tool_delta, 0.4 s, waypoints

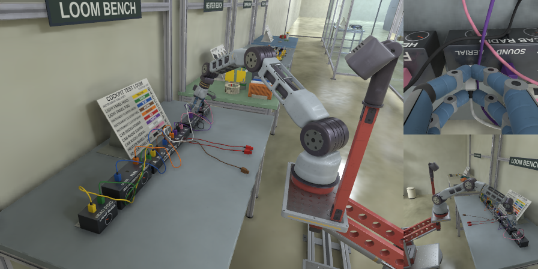R -19 589 1550, -33 94 11, -33 0 -94, 0, tips 18 -5 147, 18 6 147, -18 8 147, -18 -9 147. Base. Camera 679, 2 44 90, 100 -4 0

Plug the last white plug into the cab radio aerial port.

R516500494t500513494i500482491m500481491r500519491
